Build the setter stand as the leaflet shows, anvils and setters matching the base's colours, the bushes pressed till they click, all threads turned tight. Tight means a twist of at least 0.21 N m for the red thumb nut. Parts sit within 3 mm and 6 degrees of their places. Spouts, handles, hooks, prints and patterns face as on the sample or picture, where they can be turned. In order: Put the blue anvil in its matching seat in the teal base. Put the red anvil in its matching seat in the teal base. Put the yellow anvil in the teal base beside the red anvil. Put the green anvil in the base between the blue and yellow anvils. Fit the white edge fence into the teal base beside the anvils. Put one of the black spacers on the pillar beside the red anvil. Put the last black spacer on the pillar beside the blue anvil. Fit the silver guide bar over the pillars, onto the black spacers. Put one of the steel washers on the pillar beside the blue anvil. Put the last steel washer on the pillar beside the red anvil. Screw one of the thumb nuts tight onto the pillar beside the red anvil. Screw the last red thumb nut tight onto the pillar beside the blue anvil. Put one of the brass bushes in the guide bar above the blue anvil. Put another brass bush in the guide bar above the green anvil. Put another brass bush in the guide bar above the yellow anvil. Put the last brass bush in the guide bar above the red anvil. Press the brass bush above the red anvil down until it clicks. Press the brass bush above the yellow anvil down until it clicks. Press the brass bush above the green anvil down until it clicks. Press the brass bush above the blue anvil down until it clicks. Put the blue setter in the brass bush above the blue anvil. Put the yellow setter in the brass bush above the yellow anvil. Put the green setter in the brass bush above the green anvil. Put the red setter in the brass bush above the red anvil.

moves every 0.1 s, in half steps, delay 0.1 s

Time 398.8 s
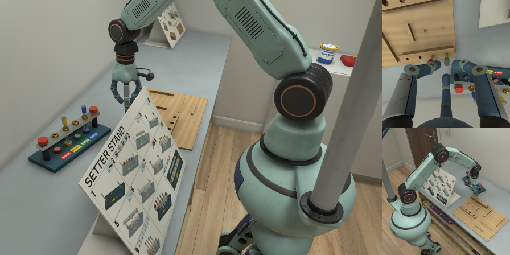C534 R455639491500600500423500436026t500479646i518511646m481511646e512522455

hold
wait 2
R501504497501500502500
R501512497
R501518497501500502500
R500522500
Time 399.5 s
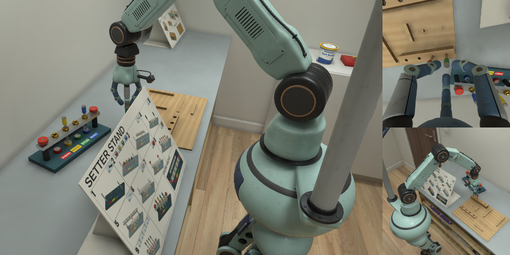C534 R455641491500600500423500436026t500479646i518511646m481511646e512522455

R500524500
R500522500
R500518500
R500512500
R500508500
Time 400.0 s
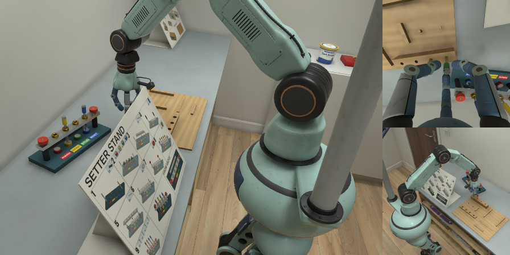C534 R455647491499600500423500436026t500479646i518511646m481511646e510525456

hold
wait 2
Rt500505500i496498500m503498500
hold
Rt500505500i496498500m503498500
Rt500505500i496497500m504498500
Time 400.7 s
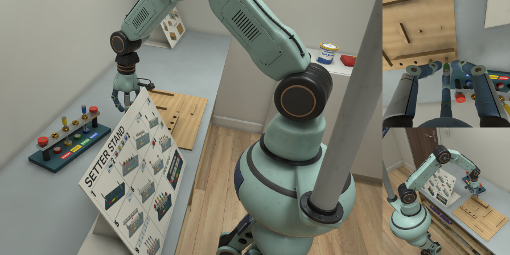C534 R455648491499600500423500436021t500483647i516509647m483509646e510525457

Rt500505500i496497500
Rt500505500i496497500m504498500
Rt500505500i496498500m504498500
Rt500502499i497499499m502499499
Rt500504497i493496496m506497497
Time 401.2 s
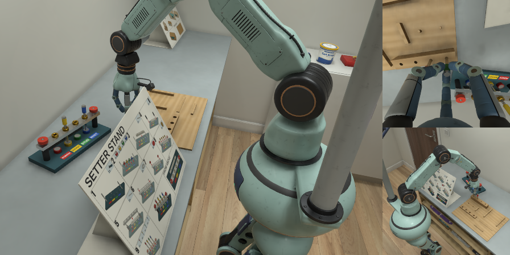C534 R455648491499600500423500436011t500488647i512507647m487508647e510525457

Rt500507495i489494493m510494494
R500496500t500508495i489493493
R500484500t500508496i490494494m510494494
R500470500
R500458500
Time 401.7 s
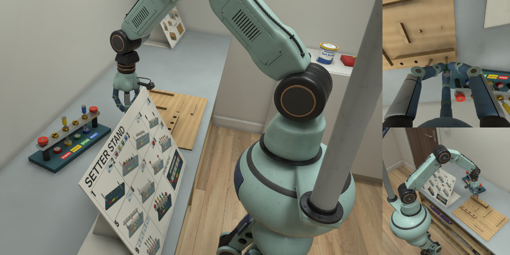C534 R455647491499600500423500436009t500489646i511506646m487507646e510524456

R500448500
R500436500
R490432492
R470432474500502500500t500506497i489497494m512496494
R448444458500504500500t500504498i488498494
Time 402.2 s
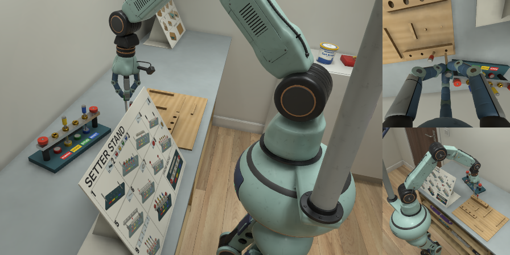C534 R454631490499600501423499436007t500492645i512504646m487506646e515517453

R432460452499504498500t500502499i488499494
R419470454499506498500i488499495m513497494
R414478458500506500500
R414484463500506500500t500501500i487500495
R419490469500506500500i487500494
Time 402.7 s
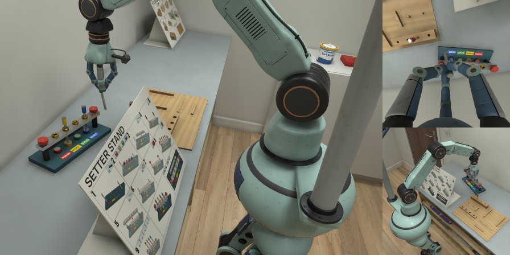C534 R435620478500600501420500440005t500494644i511504646m487506646e509521446

R428496474498506501500
R441504477498506501500m513498494
R454514482500506500500t500500499i487500495
R470522488501504502500
R484526494t500499500i487501494
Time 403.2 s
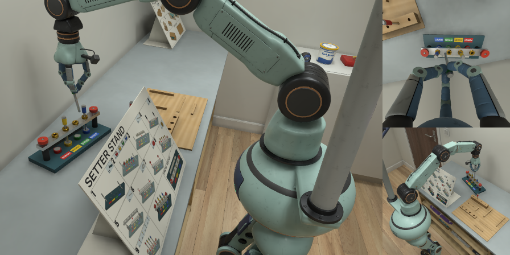C534 R418619471501600500417500444005t500494644i511504646m487506646e497536444

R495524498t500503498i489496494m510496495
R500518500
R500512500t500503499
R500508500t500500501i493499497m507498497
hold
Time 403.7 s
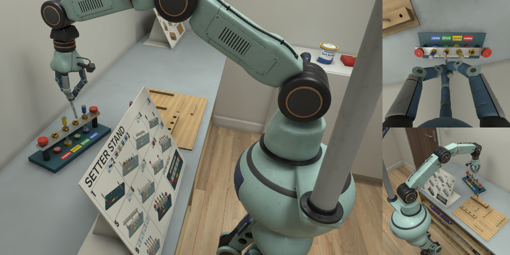C534 R415625470500600500416500445005t500494643i511503645m487505646e495539444

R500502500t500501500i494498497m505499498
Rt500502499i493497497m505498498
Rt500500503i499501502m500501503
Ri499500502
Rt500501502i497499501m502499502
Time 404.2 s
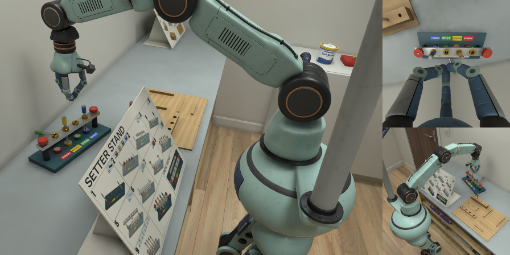C534 R415626470500600500416500445001t500495645i509504646m491505645e495539444

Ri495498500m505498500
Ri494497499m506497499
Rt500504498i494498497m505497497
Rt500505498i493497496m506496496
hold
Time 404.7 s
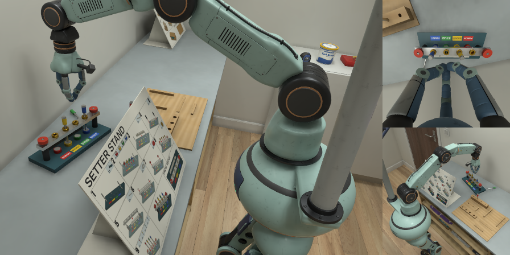C534 R415626470500600500416500445000t500494647i508504648m492504648e495539444

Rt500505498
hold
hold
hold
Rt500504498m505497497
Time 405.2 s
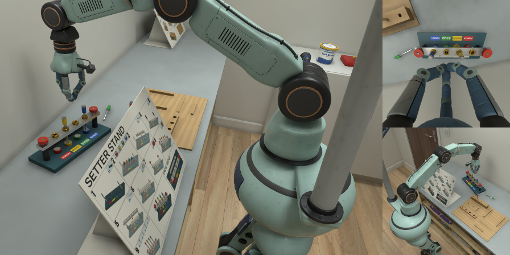C534 R415626470500600500416500445000t500495647i508504648m493505647e495539444

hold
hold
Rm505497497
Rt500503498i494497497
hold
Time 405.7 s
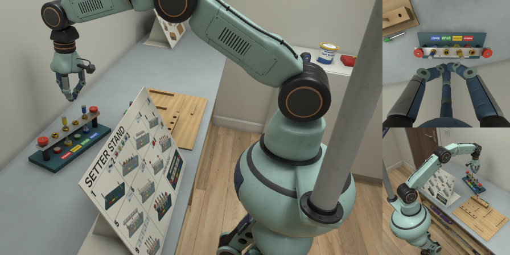C534 R415626470500600500416500445000t500495647i508505648m493505647e495539444

hold
R502490504500508500500t500503498i495498497
R506482508500516500500t500501498i497499497m503499498
R515486522500526500500t500494499i502502498m497502499
R523496536500532500500t500488500i507505500m492504500
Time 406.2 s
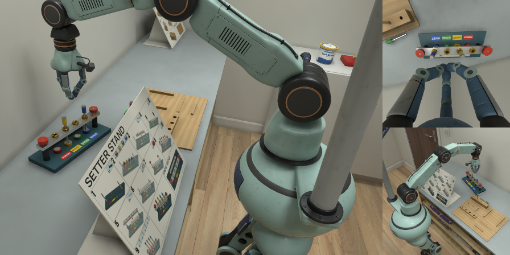C534 R415624470500600500413500450000t500495646i508505647m493505647e496538445

R526504541500536500500t500488500i508505500m492505500
R527510540500536500500t500492501
R527514540500536500500m497501500
R527516540500536500500i501500500m499500500
R527518540500536500500t500501500
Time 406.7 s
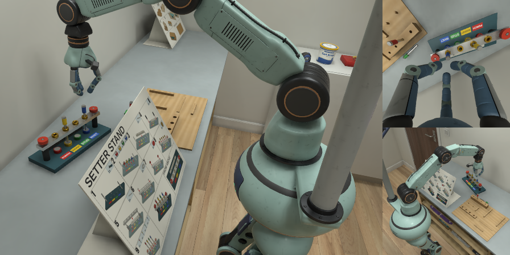C534 R422625480499600500402499478020t500482646i515510647m485510646e499535450

R525518539500536500500t500501500
R525518539500536500500t500501500i499499500m501499500
R525520539500536500500
R526520537498534501500
R526520537498534501500
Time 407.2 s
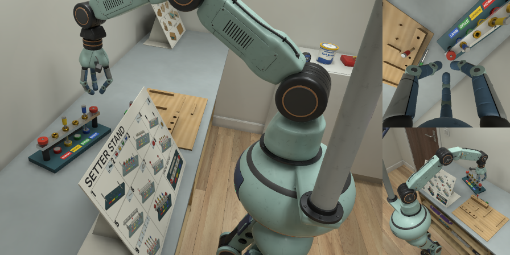C534 R430630492499600499401499516019t500482647i515509647m485509647e502535455

R527520538500536500500
R527522538502536499500
R524522537500536500500
R524522537500536500500
R524524537500536500500
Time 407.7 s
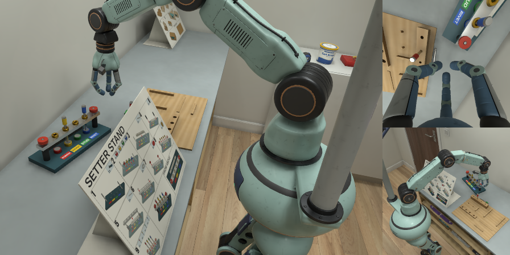C534 R437636502499600499413499549019t500482647i515509647m485509646e504536461

R526524537500534500500
R526524537500536500500
R523524536501536502500
R523528536501536502500
R525528535500536500500
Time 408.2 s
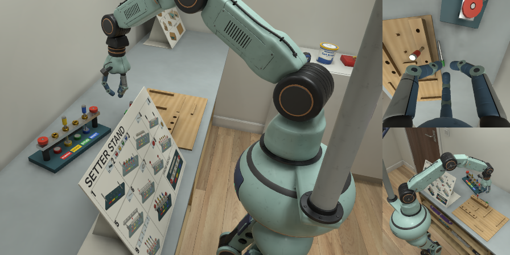C534 R443643513498600499435499576019t500482647i515509647m485509646e507539467

R522530534500534500500
R519532531500534500500
R515534524502528499500
R509532515503520501500
R505528506
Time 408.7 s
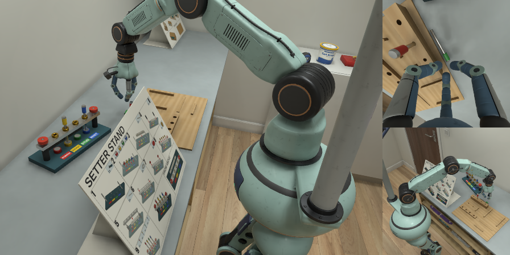C534 R449652522497600500462499592019t500482647i515509647m485509646e508544473

R503522501500502500500
R500516500
R500510500
R500506500
hold
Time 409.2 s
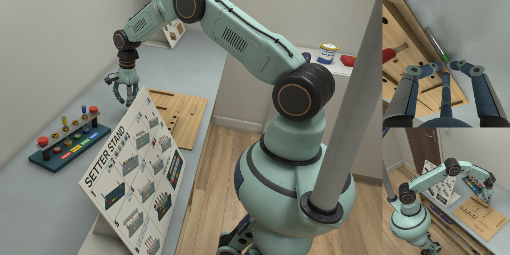C534 R450657522497600500466499594019t500482647i515509647m485509646e507547474

hold
R500500500
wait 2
R500504500500498500500t500505500i496497500m504498500
R502508499501496502500
R502516499501496502500t500505500i496497500m504498500
R502520499501496502500t500505497i493496496m507496496
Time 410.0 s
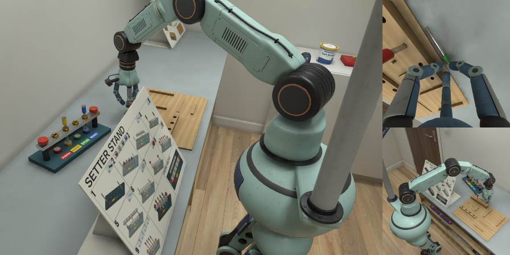C534 R450659522497600501464498593012t500486647i512507647m488507647e507548474

R500524500t500501500i499500500m501499500
R500526500t500507497i492495496m508495496
R500524500t500512494i486492491m514492491
R500520500t500499501i501501501m499501501
R500514500t500496502i504503502m496502502
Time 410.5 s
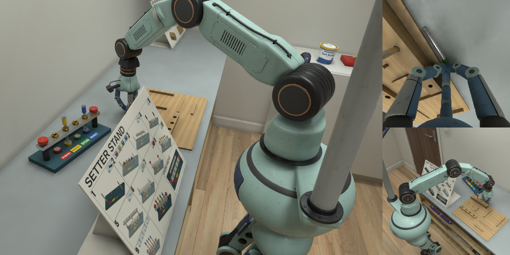C534 R450665522496600501463498593000t500492645i506503644m494503644e506551475

R500510500
R500510500i502501501m496502502
Rt500498501m496503503
Rm495503503
Rt500498501m495504504
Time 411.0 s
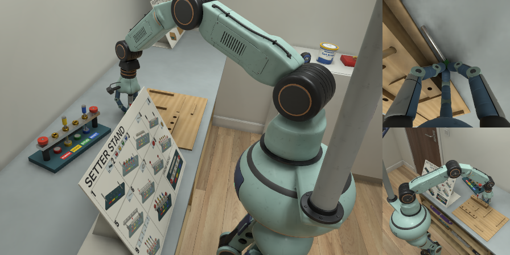C534 R450666522496600501463497593004t500489646i510506646m493503644e506552476

Rm494505505
hold
Rt500501500m494506505
Rm493507505
hold
R500508500m492508505
hold
R496508502m491509505
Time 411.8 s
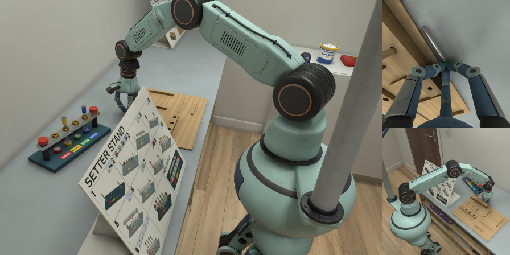C534 R450666522496600501463497593005t500489647i510506646m492503645e506552475

R492508502500504500500m491509506
R490508502500508500500
R488508503499508503500m492510506
R485510505499510503500m492511505
R485510505499512503500m490510505
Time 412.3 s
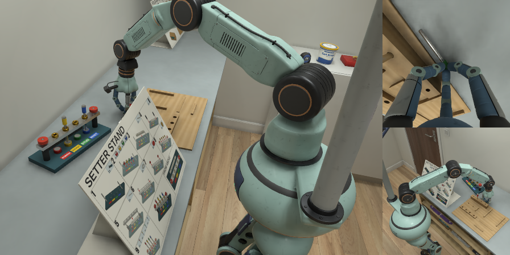C534 R448666522495600502467497594005t500489647i510506646m492505646e505553475

R482512504501514502500
R479512503501516502500m489508505
R481512502499520503500t500501499m489507505
R483512501500522504500m488506505
R483512501502524504500m488505505
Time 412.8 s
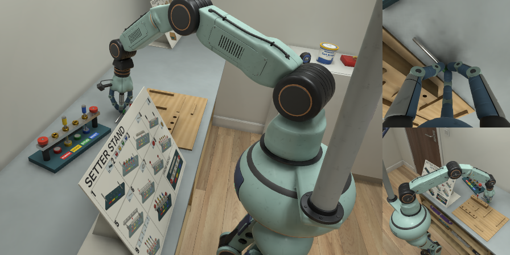C534 R443666523493600503483496599009t500488647i510506646m491510648e504556475

R483502501502526504500m499497500
R485498500502526504500m507493496
R485500500502524504500m508493496
R482502499502524504500
R482500499503524503500
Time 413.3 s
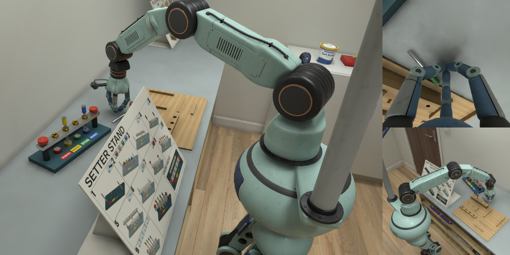C534 R438667524491599506507495600008t500489646i510506646m488507648e503558474

R485500500503524503500
R485500500502524504500
R482500499501524502500
R482500499503524501500
R485502500503524503500
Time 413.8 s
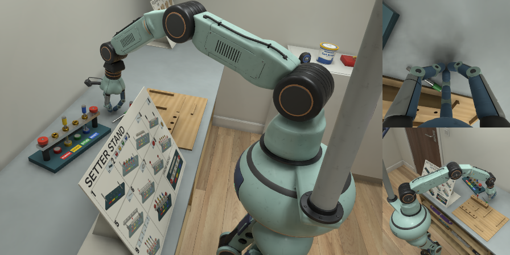C534 R434667524490599510530494595007t500489646i510506646m490506647e501561473

R485502500503524503500
R485500500503522501500
R484500499503522501500
R487500500503518501500
R489500501503516501500
